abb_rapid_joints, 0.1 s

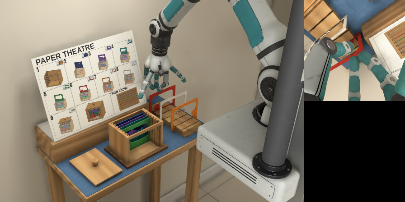R joints 2 39 98 2 40 -7, 626 -17 975, 4 3 -100, 100 4 4, 14, tips 0 -14 146, 112 -36 129, 9 12 146, -9 12 147, -112 -36 129. Torso joints 786. Base. Camera -448 849 1757, 67 -53 -52, -61 -79 1
MoveAbsJ [2.5,39.4,98.3,2.5,40.0,-6.5], vmax, fine, tool0;
g_MoveTo 13.7;
Set_thumb [0.0,-14.5,146.2];
Set_index [112.4,-36.2,129.0];
Set_middle [8.6,12.1,146.3];
Set_ring [-9.1,12.3,146.6];
Set_little [-112.2,-36.4,129.2];
Set_torso [785.6];
Set_base [0.0,0.0,0.0];

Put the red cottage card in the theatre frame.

MoveAbsJ [6.3,44.3,90.2,0.8,44.4,-9.1], vmax, fine, tool0;
g_MoveTo 14.3;
Set_index [112.5,-36.1,128.9];
Set_middle [8.5,12.3,146.3];
Set_ring [-9.0,12.4,146.6];
Set_little [-112.2,-36.8,129.0];
Set_base [0.0,0.1,0.0];
